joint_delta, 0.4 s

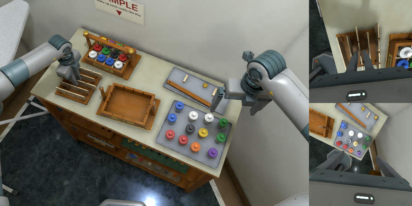R joints 132 60 -114 103 -68 98 -140, 537 -408 321, 0 0 -100, 0 -100 0, 128. L joints 89 27 -100 63 -86 80 -71, 760 243 48, 0 0 -100, 96 -27 0, 20. Torso joints 659. Base. Camera 175 -137 1087, 43 0 -90, 7 -100 3

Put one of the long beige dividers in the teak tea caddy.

L500499500498500501500480 B500500500
